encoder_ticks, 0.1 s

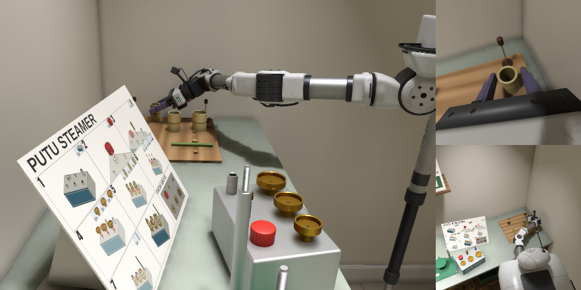R joints 2 85 98 54 149 64 -86, 1014 -295 58, 85 13 -51, 16 -99 1, 51. Torso joints 606. Camera 585 1030 473, 13 -92 -37, -99 -16 6
2074,3017,3167,2657,3748,2771,1065,51,606

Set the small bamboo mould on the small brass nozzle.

2074,3018,3167,2658,3747,2772,1065,29,606
